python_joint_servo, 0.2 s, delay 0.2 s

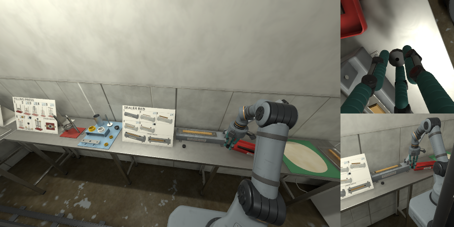R joints 41 -31 34 99 -14 54 -127, 558 -168 96, 0 0 -100, -97 -23 0, 28. Torso joints 731. Camera 24 180 777, 77 10 -63, 13 -99 0
arm.servo_j([0.714, -0.544, 0.601, 1.728, -0.248, 0.944, -2.222])
arm.gripper.move(0.028)
torso.move(0.731)

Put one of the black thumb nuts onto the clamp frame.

arm.servo_j([0.569, -0.498, 0.697, 1.394, -0.339, 1.235, -2.558])
arm.gripper.move(0.022)
